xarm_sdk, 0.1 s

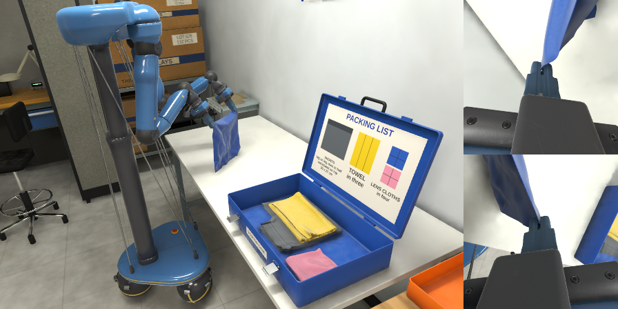R 340 -143 281, 47 -22 -85, 56 -68 48, 2. L 533 37 282, 47 -22 -85, -56 68 -48, 2. Base. Camera -90 -1643 850, 30 85 -43, 93 -36 -7
right.set_servo_cartesian([339.5, -142.7, 280.7, 150.6, -11.4, 45.8])
right.set_gripper_position(16)
left.set_servo_cartesian([533.0, 36.7, 281.8, -150.5, 11.3, -134.3])
left.set_gripper_position(16)
base.move(0.0, 0.0, 0.0)

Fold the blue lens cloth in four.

right.set_servo_cartesian([348.5, -154.3, 269.6, 152.4, -10.4, 45.5])
right.set_gripper_position(0)
left.set_servo_cartesian([543.7, 26.7, 270.0, -152.5, 10.4, -134.7])
left.set_gripper_position(31)
base.move(0.1, -0.2, 0.0)
